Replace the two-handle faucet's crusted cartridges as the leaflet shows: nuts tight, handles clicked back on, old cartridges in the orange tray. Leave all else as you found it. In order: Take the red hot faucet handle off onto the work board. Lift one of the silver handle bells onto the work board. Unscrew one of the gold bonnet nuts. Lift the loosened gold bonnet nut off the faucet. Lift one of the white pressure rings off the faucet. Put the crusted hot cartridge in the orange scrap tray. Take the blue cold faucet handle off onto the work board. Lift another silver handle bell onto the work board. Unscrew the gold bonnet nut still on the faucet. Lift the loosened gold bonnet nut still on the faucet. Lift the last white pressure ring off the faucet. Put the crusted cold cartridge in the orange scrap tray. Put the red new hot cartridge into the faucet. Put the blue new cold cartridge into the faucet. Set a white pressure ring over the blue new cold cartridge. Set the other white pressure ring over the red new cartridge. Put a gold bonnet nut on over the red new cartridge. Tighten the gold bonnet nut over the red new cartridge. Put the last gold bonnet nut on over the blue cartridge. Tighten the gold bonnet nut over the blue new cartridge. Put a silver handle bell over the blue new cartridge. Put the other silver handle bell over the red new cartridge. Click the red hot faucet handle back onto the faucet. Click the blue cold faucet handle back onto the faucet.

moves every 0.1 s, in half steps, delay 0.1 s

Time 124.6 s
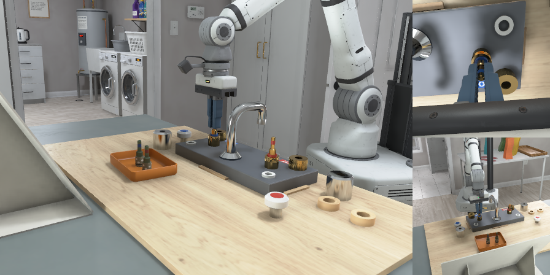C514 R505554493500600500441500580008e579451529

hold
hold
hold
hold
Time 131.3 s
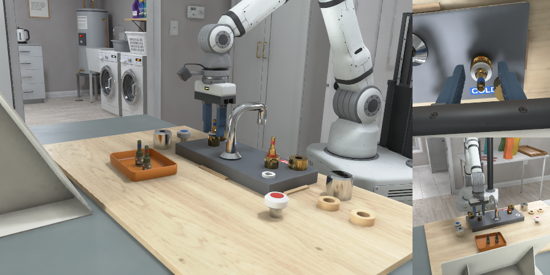C514 R504558493500600500441500580043e577452528

R489454467
R480458436
R476470412
R481480399
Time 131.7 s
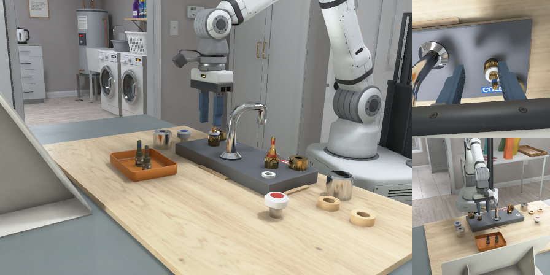C514 R501549483500600500441500580043e577453526

R494490396
R506498395500500500500
R526502399
R545504406
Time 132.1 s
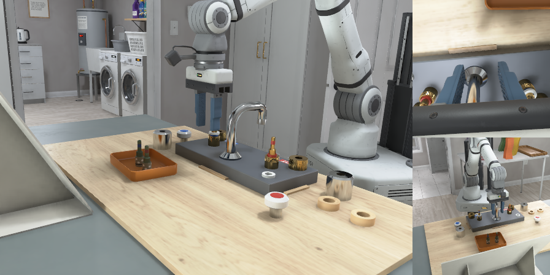C514 R501548461500600500441500581043e572459515

R565506417
R578508430
R589512445
R594518459
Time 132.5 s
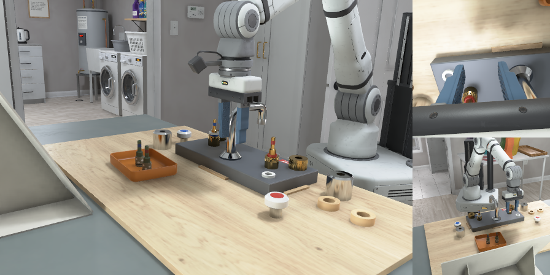C514 R515549444500600500441500581043e576460507

R583528472500500500500
R559534483
R535530492
R515516497
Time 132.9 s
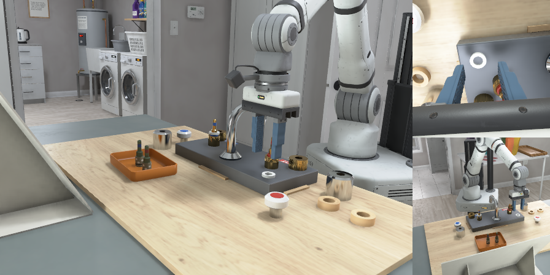C514 R531555438500600500441499580043e583458505

hold
hold
hold
R498518500
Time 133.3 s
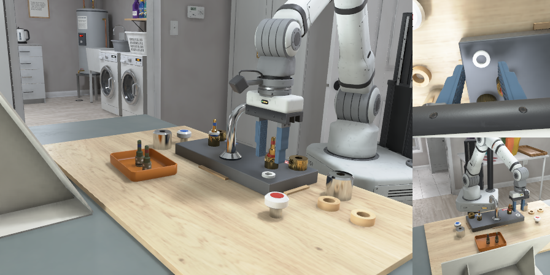C514 R532557438500600500441500580043e584458505

R498536500
R498544500
R500536500
R500522500
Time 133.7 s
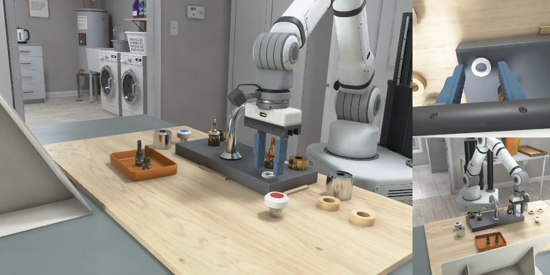C514 R532564438500600500441500580043e582459503

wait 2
R500500500500500500460
R500498500500500500460
R500498500500500500460
hold
